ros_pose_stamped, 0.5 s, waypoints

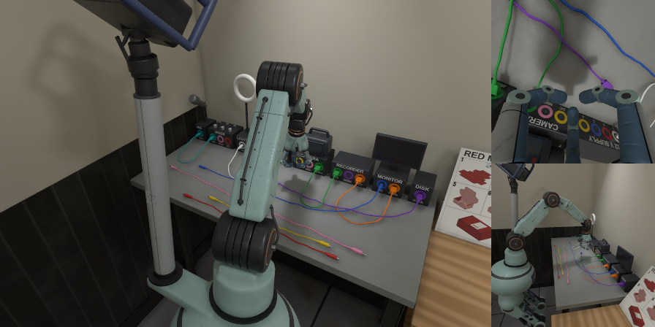R 537 129 95, 7 5 -100, 1 100 5, 21, tips 0 -19 133, 16 9 132, -16 9 133. Base. Camera -437 -279 786, 70 46 -54, 52 -85 -4
pose: {position: {x: 0.5367, y: 0.1289, z: 0.0954}, orientation: {x: 0.008, y: 0.999, z: 0.025, w: 0.037}}
gripper: {position: 0.0212}
thumb: {thumb_x: 0.0000, thumb_y: -0.0187, thumb_z: 0.1325}
index: {index_x: 0.0161, index_y: 0.0091, index_z: 0.1325}
middle: {middle_x: -0.0162, middle_y: 0.0092, middle_z: 0.1326}
base: {forward: 0.0000, left: 0.0000, turn_left: 0.000}

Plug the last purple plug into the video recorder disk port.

pose: {position: {x: 0.5254, y: 0.2111, z: 0.0707}, orientation: {x: -0.112, y: 0.994, z: 0.014, w: 0.009}}
thumb: {thumb_x: 0.0000, thumb_y: -0.0190, thumb_z: 0.1328}
index: {index_x: 0.0158, index_y: 0.0097, index_z: 0.1328}
middle: {middle_x: -0.0161, middle_y: 0.0090, middle_z: 0.1327}
